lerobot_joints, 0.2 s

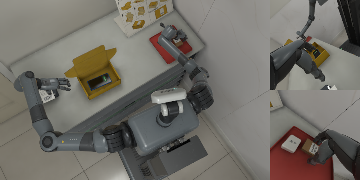R joints 26 36 -25 66 7 -89 104, 593 -473 34, 0 0 -100, 3 -100 0, 66, tips 17 6 124, 27 88 125, 6 88 125, -16 89 121. L joints 32 70 -23 77 123 -97 -91, 507 384 203, -4 -21 -98, 17 96 -21, 96, tips 17 13 122, 29 -102 125, 6 -107 125, -18 -107 121. Torso joints 724. Base. Camera -85 245 1572, 28 -18 -94, -44 -90 4
{"right_j1.pos": 26.2, "right_j2.pos": 35.8, "right_j3.pos": -25.1, "right_j4.pos": 66.2, "right_j5.pos": 7.0, "right_j6.pos": -89.0, "right_j7.pos": 103.8, "right_grip.pos": 68, "right_thumb_x.pos": 17.0, "right_thumb_y.pos": 5.9, "right_thumb_z.pos": 124.1, "right_index_x.pos": 27.3, "right_index_y.pos": 87.7, "right_index_z.pos": 124.8, "right_middle_x.pos": 5.6, "right_middle_y.pos": 88.3, "right_middle_z.pos": 125.1, "right_ring_x.pos": -16.3, "right_ring_y.pos": 88.9, "right_ring_z.pos": 121.3, "left_j1.pos": 31.7, "left_j2.pos": 70.3, "left_j3.pos": -23.3, "left_j4.pos": 76.6, "left_j5.pos": 123.3, "left_j6.pos": -97.2, "left_j7.pos": -90.6, "left_grip.pos": 100, "left_thumb_x.pos": 16.6, "left_thumb_y.pos": 12.8, "left_thumb_z.pos": 121.9, "left_index_x.pos": 28.6, "left_index_y.pos": -101.8, "left_index_z.pos": 124.9, "left_middle_x.pos": 5.6, "left_middle_y.pos": -106.7, "left_middle_z.pos": 124.7, "left_ring_x.pos": -18.0, "left_ring_y.pos": -107.1, "left_ring_z.pos": 120.6, "t1.pos": 724.1, "forward.pos": 0.0, "left.pos": 0.0, "turn_left.pos": 0.0}

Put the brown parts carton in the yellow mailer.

{"right_j1.pos": 26.4, "right_j2.pos": 35.9, "right_j3.pos": -25.1, "right_j4.pos": 65.0, "right_j5.pos": 7.2, "right_j6.pos": -87.8, "right_j7.pos": 103.5, "right_grip.pos": 64, "right_thumb_x.pos": 17.0, "right_thumb_y.pos": 9.9, "right_thumb_z.pos": 124.1, "right_index_x.pos": 27.3, "right_index_y.pos": 84.7, "right_index_z.pos": 124.8, "right_middle_x.pos": 5.6, "right_middle_y.pos": 86.3, "right_middle_z.pos": 124.1, "right_ring_x.pos": -16.3, "right_ring_y.pos": 87.9, "right_ring_z.pos": 121.3, "left_j1.pos": 31.7, "left_j2.pos": 70.3, "left_j3.pos": -23.3, "left_j4.pos": 76.6, "left_j5.pos": 123.3, "left_j6.pos": -97.2, "left_j7.pos": -90.6, "left_grip.pos": 99, "left_thumb_x.pos": 16.7, "left_thumb_y.pos": 12.8, "left_thumb_z.pos": 121.9, "left_index_x.pos": 28.7, "left_index_y.pos": -105.7, "left_index_z.pos": 123.4, "left_middle_x.pos": 5.6, "left_middle_y.pos": -107.3, "left_middle_z.pos": 123.9, "left_ring_x.pos": -17.6, "left_ring_y.pos": -107.1, "left_ring_z.pos": 120.7, "t1.pos": 724.1, "forward.pos": 0.0, "left.pos": 0.0, "turn_left.pos": 0.0}
